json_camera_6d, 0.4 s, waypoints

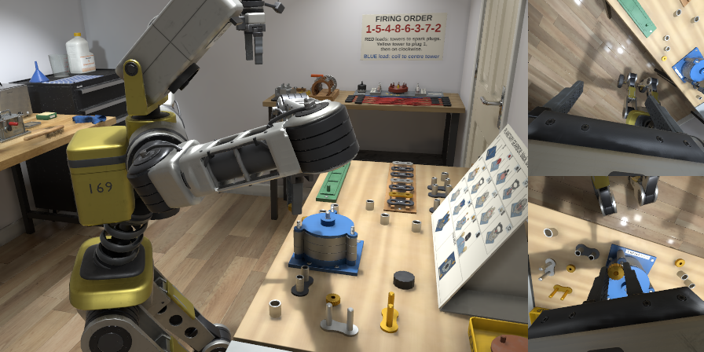R 65 63 981, 3 94 35, -23 -33 91, 26. L -29 -337 1307, 3 94 35, 24 33 -91, 110. Base. Camera 1366, -3 -94 -35
{"right": {"position": [0.065, 0.063, 0.981], "rotation": [-0.973, 0.105, -0.204, -0.228, -0.333, 0.915], "gripper": 0.026}, "left": {"position": [-0.029, -0.337, 1.307], "rotation": [0.971, -0.110, 0.212, 0.237, 0.331, -0.913], "gripper": 0.110}, "base": [0.000, 0.000, 0.000]}

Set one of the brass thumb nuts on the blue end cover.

{"right": {"position": [0.074, 0.065, 0.994], "rotation": [-0.614, 0.288, -0.735, -0.789, -0.194, 0.583], "gripper": 0.000}, "left": {"position": [-0.029, -0.337, 1.307], "rotation": [0.971, -0.109, 0.212, 0.237, 0.331, -0.914], "gripper": 0.110}, "base": [0.000, 0.000, 0.000]}
